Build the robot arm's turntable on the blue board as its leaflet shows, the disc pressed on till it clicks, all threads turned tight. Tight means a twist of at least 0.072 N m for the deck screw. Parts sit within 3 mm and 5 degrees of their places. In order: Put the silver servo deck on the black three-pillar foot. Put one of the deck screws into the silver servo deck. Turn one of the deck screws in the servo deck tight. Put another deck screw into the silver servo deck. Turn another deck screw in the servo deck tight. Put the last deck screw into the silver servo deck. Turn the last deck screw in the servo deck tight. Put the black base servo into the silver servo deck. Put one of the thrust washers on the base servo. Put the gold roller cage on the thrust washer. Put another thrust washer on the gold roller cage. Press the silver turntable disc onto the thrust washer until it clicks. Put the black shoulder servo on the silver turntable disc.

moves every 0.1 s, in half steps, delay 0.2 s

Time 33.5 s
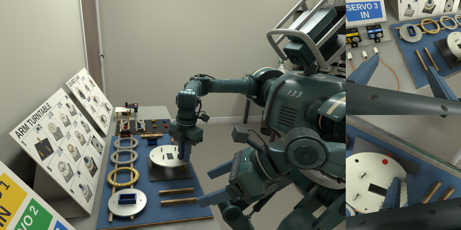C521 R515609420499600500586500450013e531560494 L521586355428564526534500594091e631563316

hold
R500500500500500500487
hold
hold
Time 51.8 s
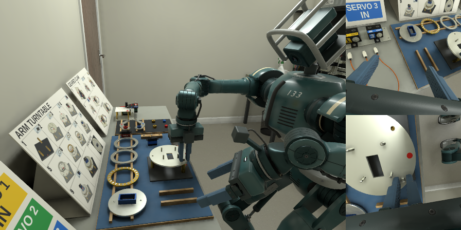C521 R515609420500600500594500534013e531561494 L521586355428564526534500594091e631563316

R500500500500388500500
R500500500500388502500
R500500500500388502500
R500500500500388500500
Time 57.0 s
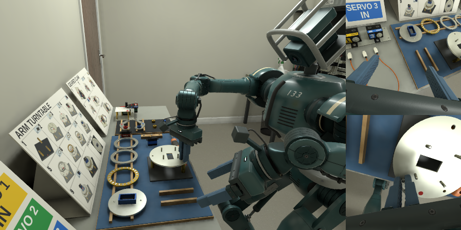C521 R515609420499600500442500582008e532560494 L521586355428564526534500594091e631563316

R500500500500606498510
R500500500500568500505
R500500500500524500500
hold
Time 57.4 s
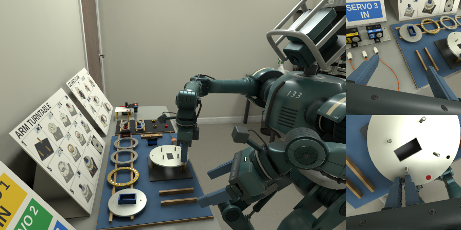C521 R515609420500600500526500597013e532561494 L521586355428564526534500594091e631563316

hold
hold
hold
hold
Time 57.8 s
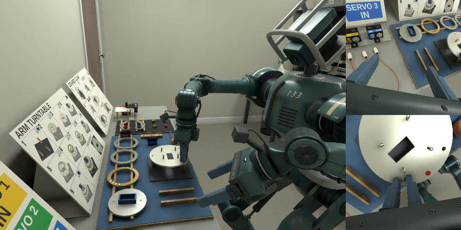C521 R515609420500600500531500595013e532561494 L521586355428564526534500594091e631563316

R500484502500498500500
R496468509500492500504
R484462529500478500500
R474468551500464500500
R463478571500448500500
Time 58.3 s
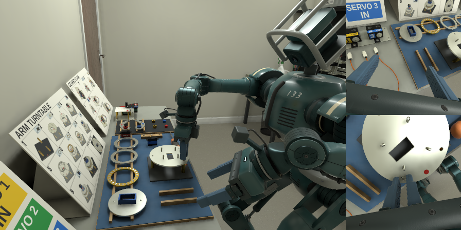C521 R514604422499600500526500597017e531558496 L521586355428564526534500594091e631563316

R455490586500436500500
R453498593500432500500
R453500593500430500500
R451500595500430500500
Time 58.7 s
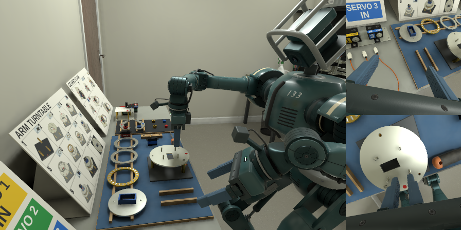C521 R505600438499600500485500599017e531557511 L521586355428564526534500594091e631563316

R451500595500430500500
R453500595500430500500
R453504595502430500500
R454514589502434500500
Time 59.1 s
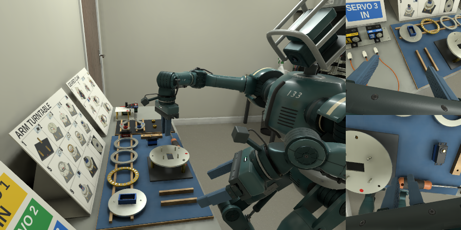C521 R495600458500600499438500578017e533558525 L521586355428564526534500594091e631563316

R458528582500436500500
R462546577500442500500
R466558570502448500500
R471554557502458500500
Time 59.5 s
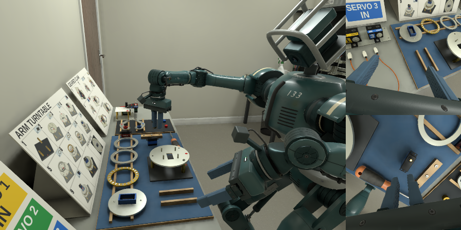C521 R486603475500600500411500545017e535560532 L521586355428564526534500594091e631563316

R479542540500470500500
R488524522500482502500
R496508507
hold
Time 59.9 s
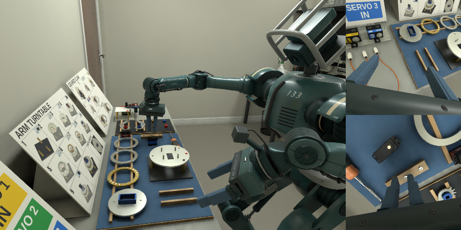C521 R480614487500600500401500515017e537565537 L521586355428564526534500594091e631563316

hold
hold
R500508498
R501518496500500498500
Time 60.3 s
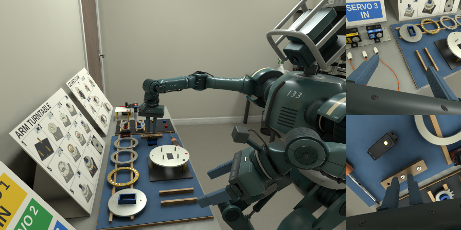C521 R479615488499600500401499512017e537565538 L521586355428564526534500594091e631563316

R500520498
R500514500
R500506500
R500502500500502500483
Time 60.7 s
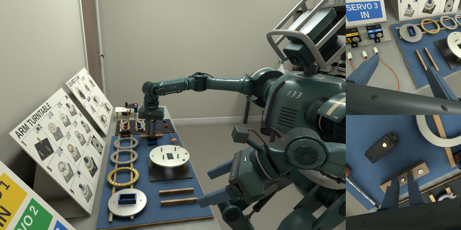C521 R479619488500600500401500512017e537566537 L521586355428564526534500594091e631563316

hold
hold
hold
R500498500500498500500
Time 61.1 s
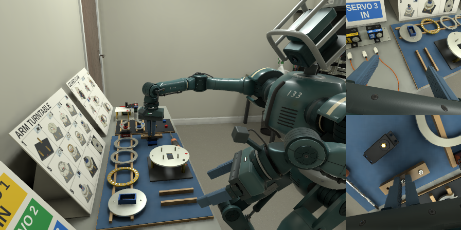C521 R479619488500600500401500513008e537567537 L521586355428564526534500594091e631563316

R500484500500494500500
R500466500500484500500
R499444496500464500500
R501432488500444500500
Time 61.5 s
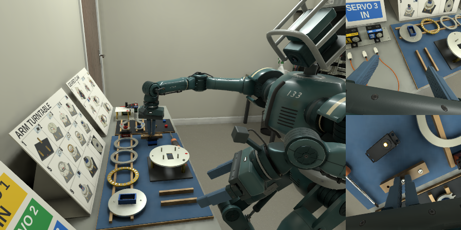C521 R479615488500600500400500507008e537565537 L521586355428564526534500594091e631563316

R502438468500428500500
R505458448498418500500
R507478425500414500500
R508494411500414500500
